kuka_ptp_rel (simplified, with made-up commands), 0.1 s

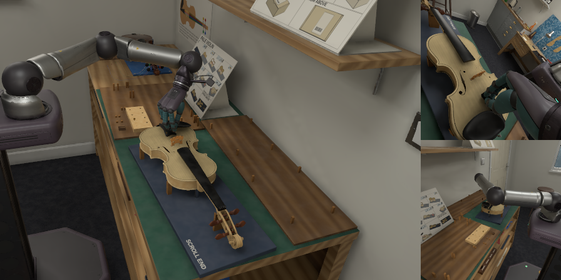R joints -34 84 -90 79 47 97 99, 514 -125 138, 0 -1 -100, -83 -56 0, 0, tips 15 39 124, 24 52 125, 6 51 125, -10 42 59, -22 41 53. Torso joints 708. Base. Camera 150 -1195 775, 37 77 -52, 92 -39 8

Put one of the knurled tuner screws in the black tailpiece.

SET_thumb({thumb_x -0.5, thumb_y -5.5, thumb_z 1.4})
SET_index({index_x 1.0, index_y 4.0, index_z 1.0})
SET_middle({middle_x 0.1, middle_y 5.8, middle_z 0.9})
SET_ring({ring_x 0.1, ring_y -1.1, ring_z 3.2})
SET_little({little_x 0.0, little_y -1.2, little_z 1.3})
